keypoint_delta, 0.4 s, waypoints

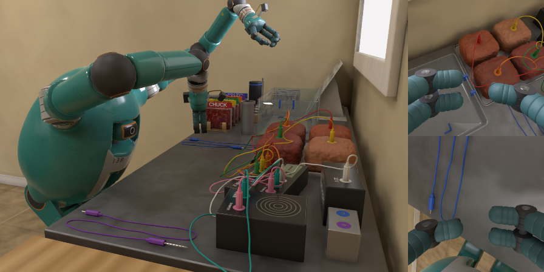R -13 254 1073, 4 90 44, 1 44 -90, 23, tips 0 -21 130, 12 19 131, -12 19 131. L 245 -2 1266, 50 66 -56, -75 0 -66, 22, tips 0 20 130, 12 -20 131, -12 -19 130. Base. Camera 346, 0 26 97, 100 1 0

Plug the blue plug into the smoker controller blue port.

R498517644480539416459507419t500500500i500500500m500500500 L500500500503500504497500498t500500500i500500499m500500500 B500500500
